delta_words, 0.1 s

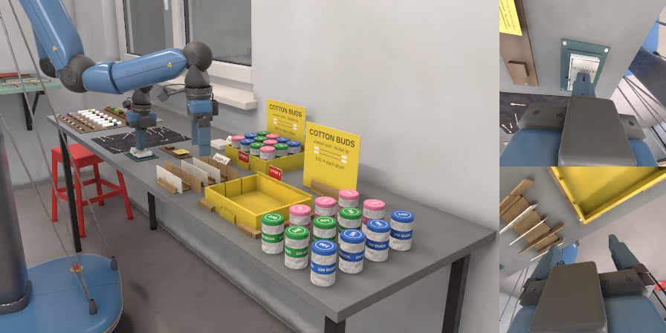R -128 349 1194, 0 100 0, 28 0 -96, 94. L -386 476 1624, -11 99 -1, -81 -9 -58, 1. Base. Camera 511, 0 32 95, 100 1 0

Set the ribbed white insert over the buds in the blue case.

R right 0 L right 2 near 1 tipnear 1 close 1 B500500500
